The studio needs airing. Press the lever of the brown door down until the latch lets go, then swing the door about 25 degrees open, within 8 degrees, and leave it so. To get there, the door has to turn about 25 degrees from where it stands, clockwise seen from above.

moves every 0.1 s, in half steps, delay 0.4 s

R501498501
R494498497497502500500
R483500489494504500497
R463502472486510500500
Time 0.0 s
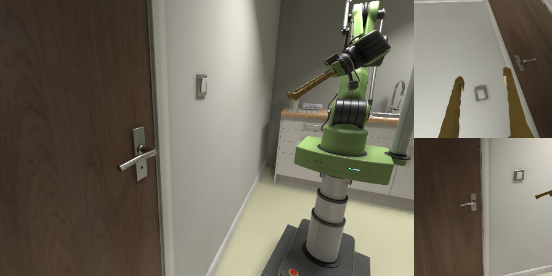C516 R570512433421559517477497403096e690418536

R443504455479516501493
R429508443475520500500
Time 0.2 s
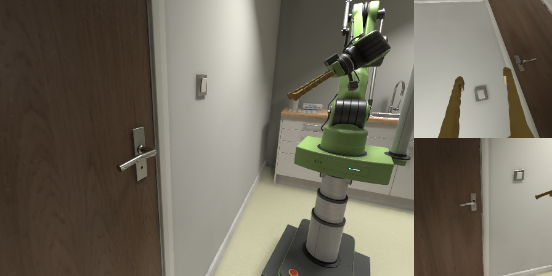C516 R569512433421559517477497403096e690418536

R422510439472520500489
R421510438472522500500
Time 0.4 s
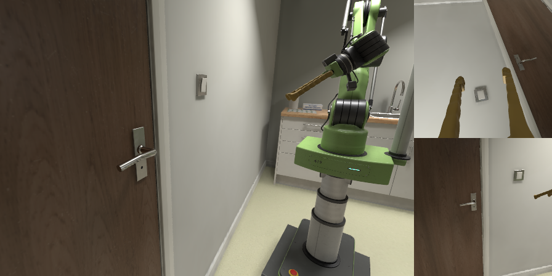C516 R567512431421559517475494403093e689417533

R421510438470522501486
R419512436470520501500
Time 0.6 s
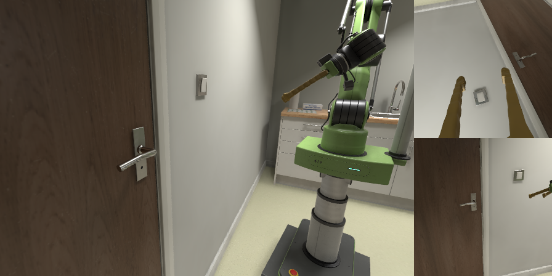C516 R560513426422560517468485406086e685413524

R421510441472520500485
R419510436472520500500
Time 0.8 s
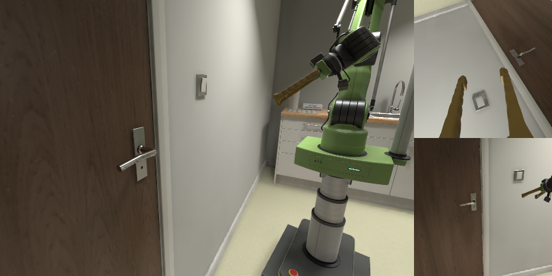C516 R551515419424562517461476411079e679409513

R419512436470520501488
R419512439470520501500
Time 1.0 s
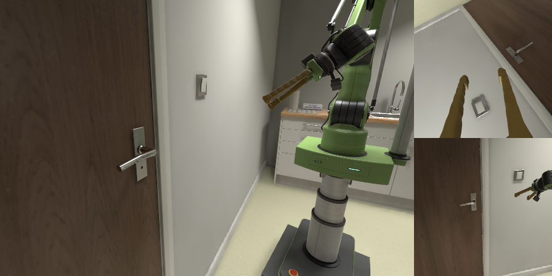C516 R542517412425564516454467418070e672407502

R419512439472520500492
R419512439472520500500
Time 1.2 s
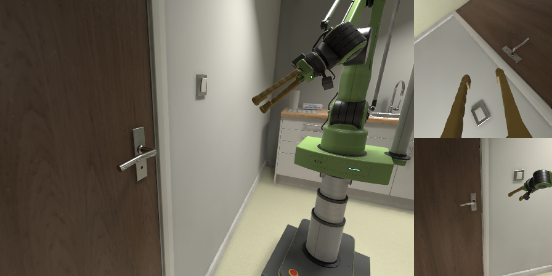C516 R533518406426565516448459425060e665406493

R419512439470520501500
R419512439470520501500
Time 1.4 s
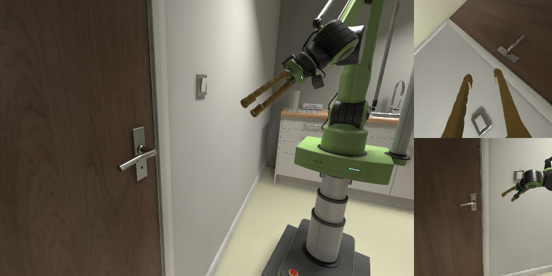C516 R524520399427567514442451435052e658406484

R418514438472520503500
R419514439472520503500
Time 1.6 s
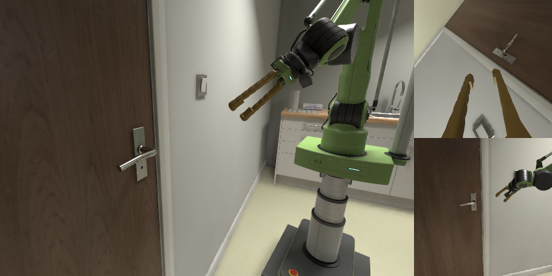C516 R515521392428568513438445445046e651408477

R418514441469520503500
R419516442469520503500
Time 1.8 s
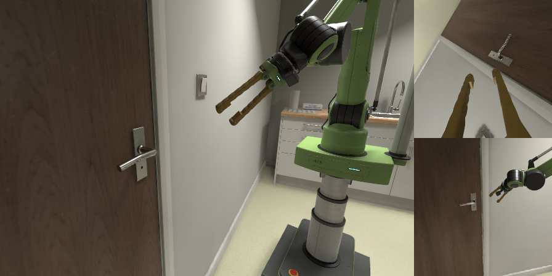C516 R506523386429569511434439456046e644409470

R419518442472522503500
R421518446472522503500
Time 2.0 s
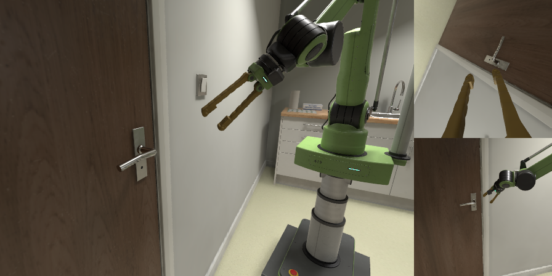C516 R497525379429570510431435468046e637412463

R421520449469520503500
R426522458469520503500
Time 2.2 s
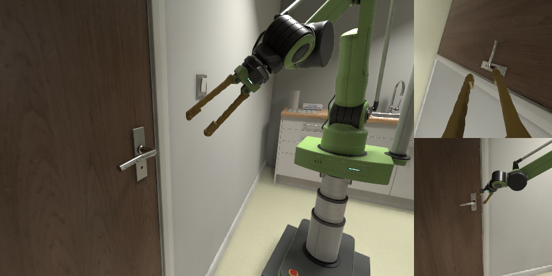C516 R488527372429570508430431481046e630415457

R432526463472520503500
R446524475477516503500
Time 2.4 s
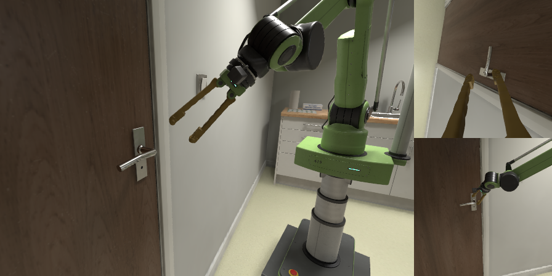C516 R480529366430571507429430494046e623419452

R465516487484510501500
R483506494490506501500
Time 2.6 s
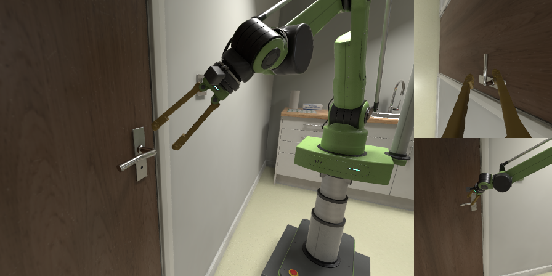C516 R471532361429571504430429508046e617424447

hold
hold
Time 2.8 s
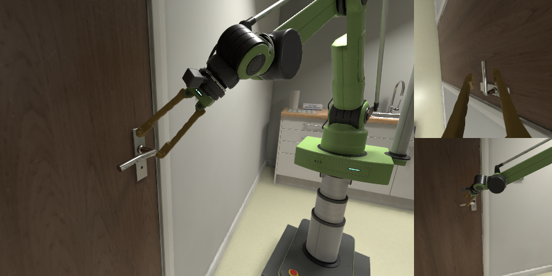C516 R464535357429571503431430520046e611428443

hold
R500496503
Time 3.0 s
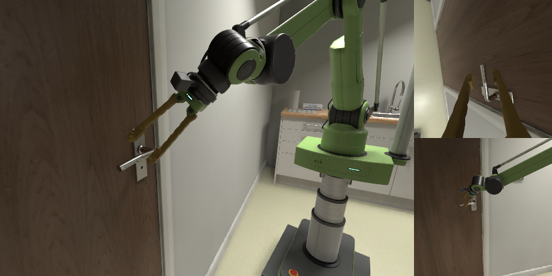C516 R461537356429570502432431525046e608431441

hold
hold
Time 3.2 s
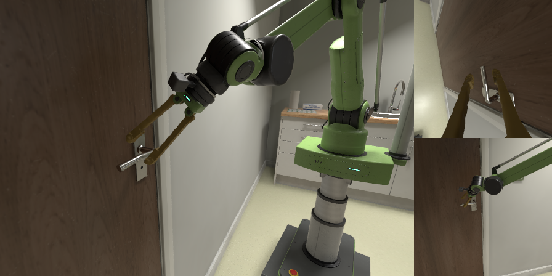C516 R460537356429570502433431526046e607431441

R501494504
hold
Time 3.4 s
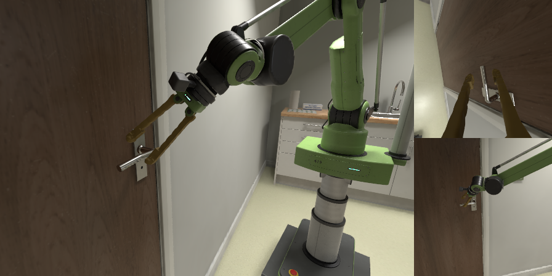C516 R460537356429570502433431526046e607431441

hold
hold
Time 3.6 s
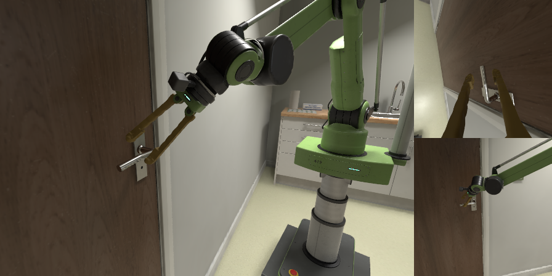C516 R460537356429570502433431526046e607431441

R492506506
R483516511
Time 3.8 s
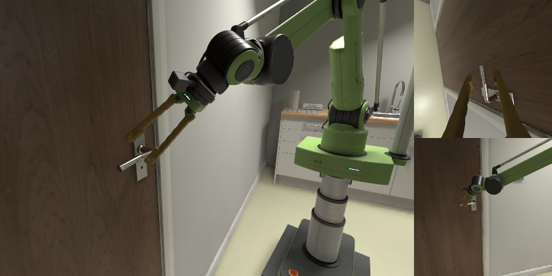C516 R460537356429570502433431526046e607431441

R472530517
R466538520
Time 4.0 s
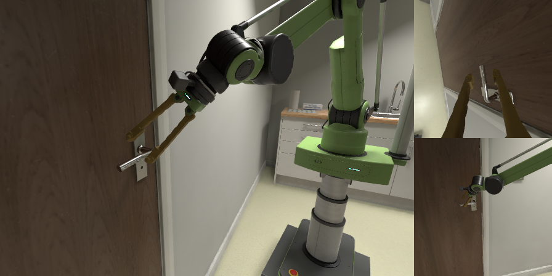C516 R460537356429570502433431526046e607431441

R463538514
R465532507500502500488
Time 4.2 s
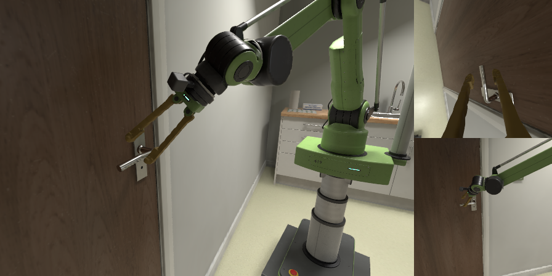C516 R459538357429570502433431526046e607431441

R476520501
R487512501
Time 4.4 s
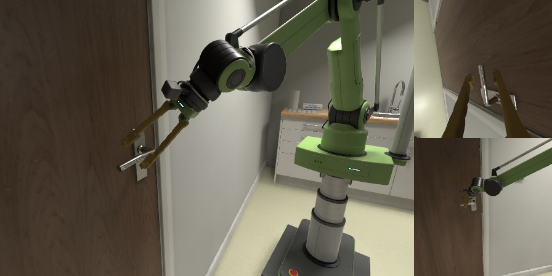C516 R456541358429570502433431526046e604433440

R494504503
hold
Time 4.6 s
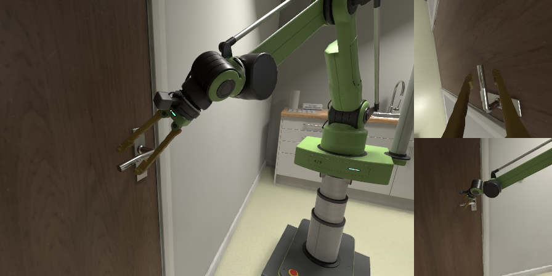C516 R452546360429570502433431526046e601436439

hold
R501496501500500500466
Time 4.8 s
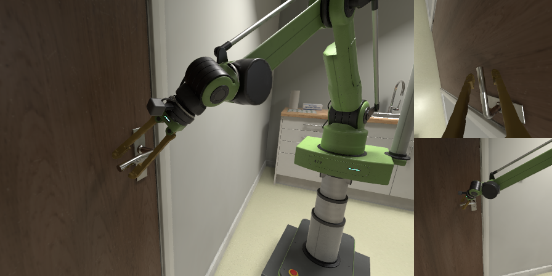C516 R449548360429570502433431527039e598438438

hold
hold
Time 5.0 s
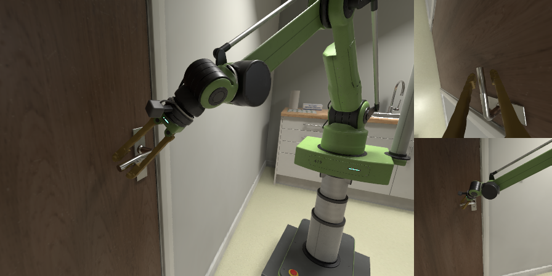C516 R449549360429570502433431527034e598439438

hold
hold
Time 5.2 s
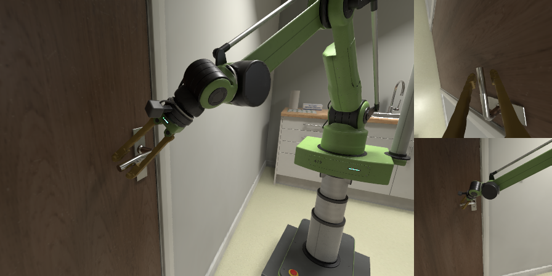C516 R449549360429570502433431527030e598439438

hold
hold
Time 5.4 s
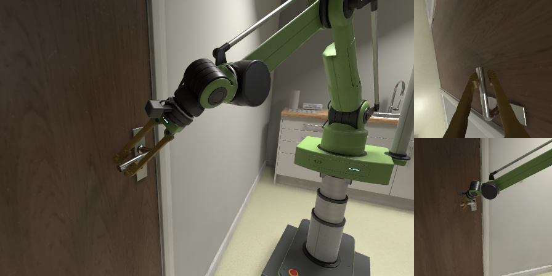C516 R449549360429570502433431527019e598439438

hold
hold
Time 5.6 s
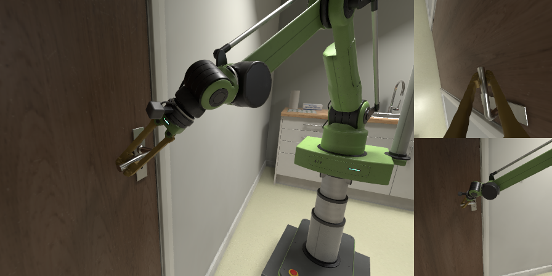C516 R449549360429570502433431527012e598439438

hold
R497498503506500497500
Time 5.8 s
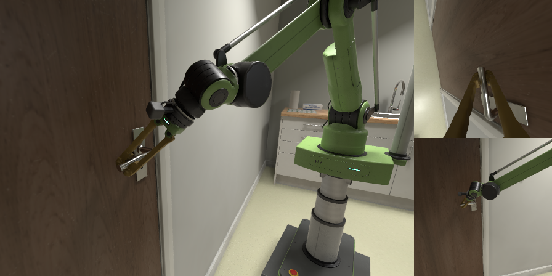C516 R449549360429570502433431527011e598439438

R499504504511500494500
R500518508525500489500
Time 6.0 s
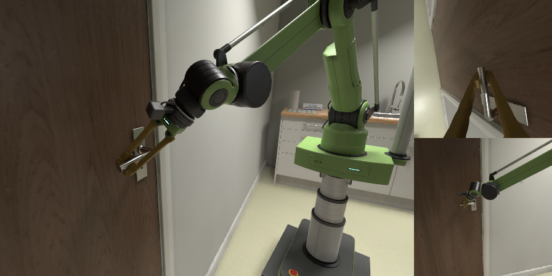C516 R449549359429570502433431527011e598439438

R500526511537500483500
R503530514538500482500
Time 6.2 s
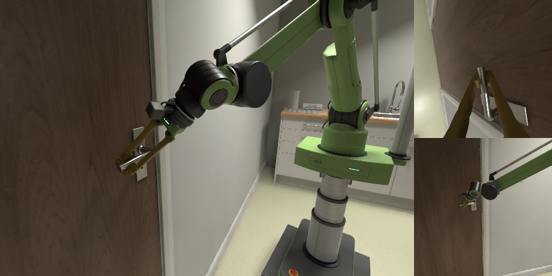C516 R449549360429570502433431527011e598439438

R503530517538500482500
R504530518538500482500
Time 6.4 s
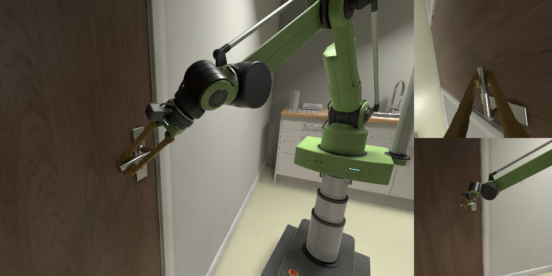C516 R449550360430571505432431524011e597440437

R504530521537500480500
R507528524538500482500
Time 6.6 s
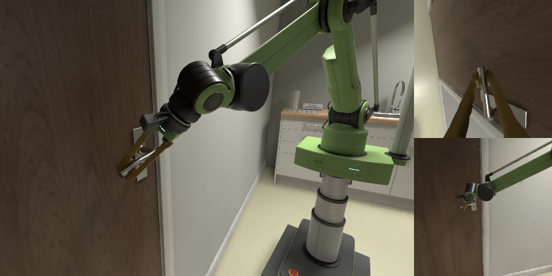C516 R450553360434574515428432515011e595443434

R509526525535502482500
R513522521530502484500
